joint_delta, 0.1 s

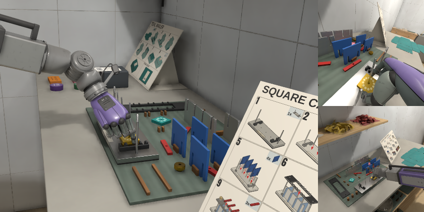R joints -2 73 79 -42 -55 114, 691 -76 843, 41 8 -91, 11 -99 -4, 23, tips 15 16 122, 15 75 123, 7 33 70, -8 29 65, -17 31 56. Torso joints 690. Base. Camera 358 -901 1229, 43 84 -32, 90 -44 4

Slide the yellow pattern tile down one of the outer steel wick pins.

R500500500500500500501t500499500i500500500m500500500r499500500l501500500 B500500500
